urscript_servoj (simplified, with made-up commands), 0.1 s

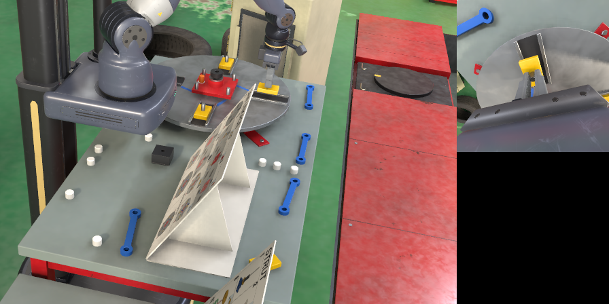R joints -40 51 86 2 43 39, 420 304 102, -2 1 -100, -1 -100 -1, 11. Torso joints 584. Base. Camera 546 -1459 1011, -11 82 -56, 98 19 9
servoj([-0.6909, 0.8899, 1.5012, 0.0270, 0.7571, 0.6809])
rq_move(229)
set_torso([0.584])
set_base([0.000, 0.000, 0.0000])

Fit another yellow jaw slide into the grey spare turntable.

servoj([-0.6878, 0.8891, 1.5028, 0.0272, 0.7562, 0.6777])
rq_move(254)
